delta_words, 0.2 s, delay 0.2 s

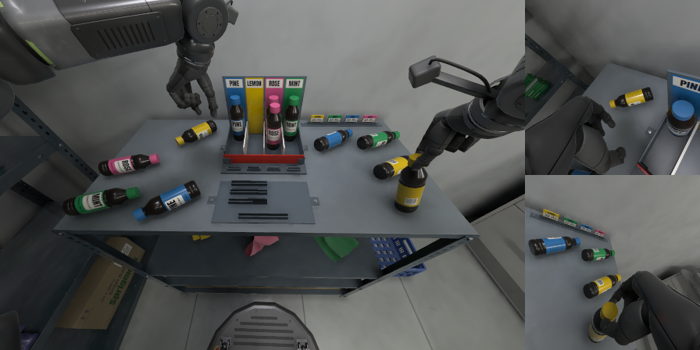R 322 246 267, 0 100 0, 57 0 82, 13, tips 15 27 124, 15 65 125, 6 45 62, -11 42 56, -22 42 51. L -151 227 432, 16 99 4, 88 -12 -45, 21, tips 15 -21 124, 15 -72 125, 6 -43 73, -10 -40 65, -22 -40 58. Base. Head 2 40. Camera 1290, 0 74 67, 100 0 0

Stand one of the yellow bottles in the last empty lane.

R right 42 near 28 tipaway 0 close 13t501517495i502484495m500499501r500500500l500500500 L left 65 down 45 near 106 tipnear 13 cw 15 tipright 1 open 1t500500500i500500500m500500500r500500501l500501502 B500500500
